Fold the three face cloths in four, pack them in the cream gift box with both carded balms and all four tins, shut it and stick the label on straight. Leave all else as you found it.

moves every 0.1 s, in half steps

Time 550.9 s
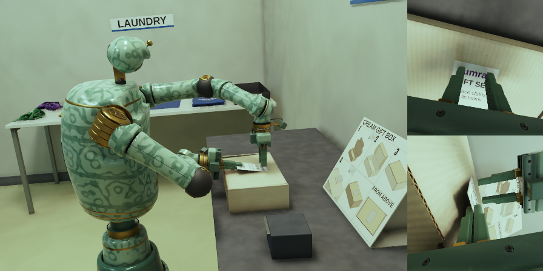C516 R526633604599517502517401500000e486617532 L546634605500600500502500400033e499564657

R499500501
hold
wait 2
L500500500
L500504500500502500500
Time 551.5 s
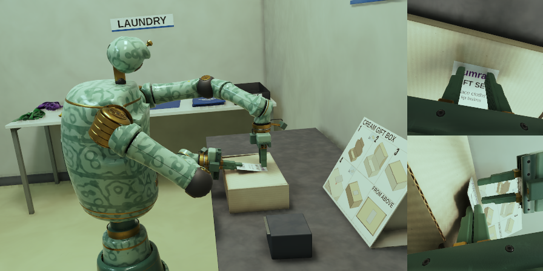C516 R526633604599517502517401500000e486617532 L546634605500600500502500400033e499564657

L499506499
L499508499
L500508500
L500508500
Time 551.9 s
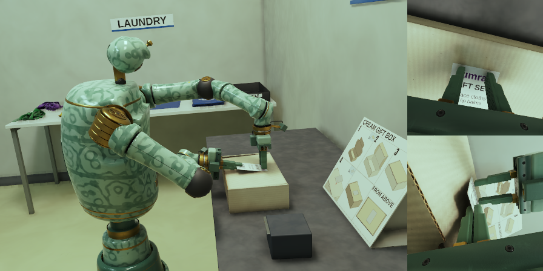C516 R526633604599517502517401500000e486617532 L547636605500600500501500400033e499565657

L500510500
L499510499
L497508500
L497498500
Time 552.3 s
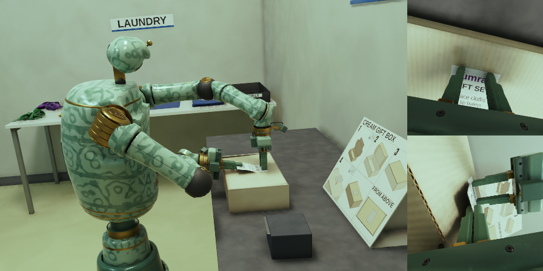C516 R526633604599517502517401500000e486617532 L547637605500600501501501400033e499566656

hold
L500498500
hold
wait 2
L497502500
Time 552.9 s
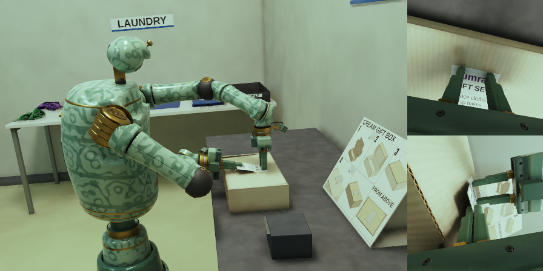C516 R526633604599517502517401500000e486617532 L547637605500600500501500400033e499566656

L497506500
hold
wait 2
R499498499500500500510 L497506500499500501500
R499496499500500500513
